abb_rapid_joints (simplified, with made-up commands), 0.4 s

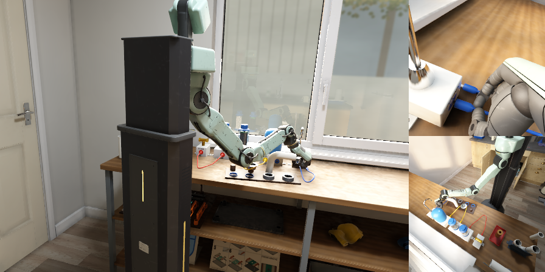R joints 19 42 68 -16 -78 60, 796 -273 23, 28 19 -94, 29 -95 -11, 0, tips 20 48 129, 25 64 131, 8 54 75, -14 52 67. Torso joints 506. Base. Camera -767 -610 542, 82 53 -23, 55 -83 4
MoveAbsJ [18.9,41.7,68.4,-15.8,-78.3,60.1], v10, fine, tool0;
g_MoveTo 0.0;
Set_thumb [20.0,47.6,128.8];
Set_index [25.0,63.6,130.9];
Set_middle [8.3,54.2,75.2];
Set_ring [-14.0,52.4,67.1];
Set_torso [506.3];
Set_base [0.0,0.0,0.0];

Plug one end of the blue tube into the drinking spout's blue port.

MoveAbsJ [17.9,43.8,64.7,-16.3,-76.8,61.4], v40, fine, tool0;
Set_thumb [27.0,74.4,110.0];
Set_index [31.0,38.6,111.1];
Set_middle [8.3,54.2,75.4];
Set_ring [-14.0,51.4,67.1];
